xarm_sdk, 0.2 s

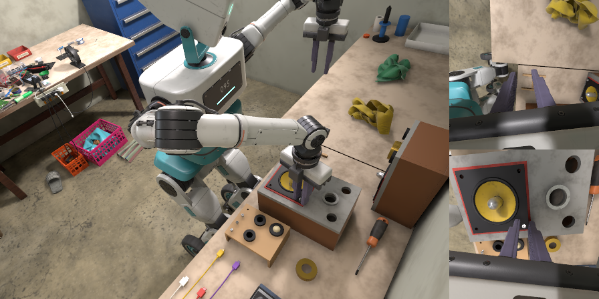R 458 -112 140, 0 0 -100, 96 -28 0, 18. L 335 310 297, 0 0 -100, 99 12 0, 31. Base. Camera 607 -576 853, -46 52 -72, 82 55 -12
right.set_servo_cartesian([458.2, -112.4, 140.0, 179.9, 0.2, 73.6])
right.set_gripper_position(118)
left.set_servo_cartesian([335.1, 309.6, 296.8, -179.8, -0.1, 96.9])
left.set_gripper_position(208)
base.move(0.0, 0.0, 0.0)

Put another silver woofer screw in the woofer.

right.set_servo_cartesian([457.4, -113.2, 150.0, 179.9, 0.2, 76.6])
left.set_servo_cartesian([335.4, 309.6, 296.9, -179.8, -0.1, 96.9])
